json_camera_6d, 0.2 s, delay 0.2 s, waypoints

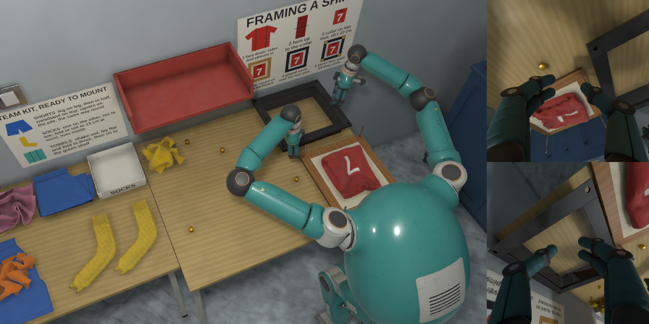R 383 -263 1843, -20 62 76, -7 76 -64, 31, tips 0 -25 145, 12 24 147, -12 24 147. L 201 -53 1710, 17 47 87, 10 -88 46, 38, tips 0 28 146, 12 -27 147, -12 -27 147. Base. Camera 1491, 1 -59 -81
{"right": {"position": [0.383, -0.263, 1.843], "rotation": [0.978, 0.179, 0.108, -0.069, 0.764, -0.641], "gripper": 0.031, "thumb": [0.000, -0.025, 0.145], "index": [0.012, 0.024, 0.147], "middle": [-0.012, 0.024, 0.147]}, "left": {"position": [0.201, -0.053, 1.710], "rotation": [-0.981, -0.014, 0.195, 0.104, -0.883, 0.457], "gripper": 0.038, "thumb": [0.000, 0.028, 0.146], "index": [0.012, -0.027, 0.147], "middle": [-0.012, -0.027, 0.147]}, "base": [0.000, 0.000, 0.000]}

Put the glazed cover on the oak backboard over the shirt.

{"right": {"position": [0.390, -0.269, 1.848], "rotation": [0.951, 0.302, 0.063, -0.185, 0.719, -0.670], "gripper": 0.035, "thumb": [0.000, -0.027, 0.145], "index": [0.012, 0.026, 0.147], "middle": [-0.012, 0.026, 0.147]}, "left": {"position": [0.190, -0.056, 1.714], "rotation": [-0.952, -0.105, 0.289, 0.216, -0.896, 0.388], "gripper": 0.041, "thumb": [0.000, 0.030, 0.146], "index": [0.012, -0.028, 0.147], "middle": [-0.012, -0.029, 0.147]}, "base": [0.000, 0.000, 0.000]}
